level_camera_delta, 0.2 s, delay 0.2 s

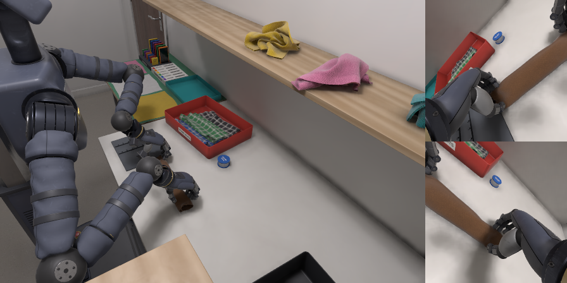R -98 746 634, -2 100 -2, 81 2 59, 39, tips 15 19 124, 21 74 125, 4 74 125, -13 74 121, -27 76 110. L -212 747 830, -1 100 0, -92 -1 -39, 39, tips 15 -19 124, 21 -74 125, 4 -74 125, -12 -75 121, -27 -76 109. Base. Camera 1588, 1 62 78, 100 -1 0

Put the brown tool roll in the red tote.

R498519499500501500501t500500500r500500500l500500500 L500519500500500500501t500500500i500500500r500500500l500500500
